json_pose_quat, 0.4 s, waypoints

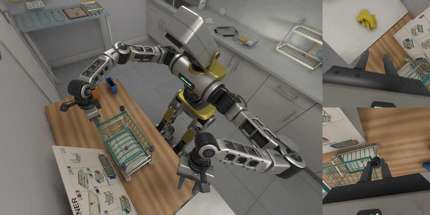R 576 -114 227, 0 0 -100, -1 -100 0, 24. L 425 365 253, 34 24 -91, 57 -82 0, 42. Base. Camera 590 359 852, -41 -45 -79, -80 60 7
{"right": {"position": [0.576, -0.114, 0.227], "rotation": [0.000, 1.000, -0.006, 0.001], "gripper": 0.024}, "left": {"position": [0.425, 0.365, 0.253], "rotation": [0.066, -0.931, -0.294, -0.205], "gripper": 0.042}, "base": [0.000, 0.000, 0.000]}

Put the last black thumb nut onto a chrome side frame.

{"right": {"position": [0.576, -0.114, 0.219], "gripper": 0.000}}
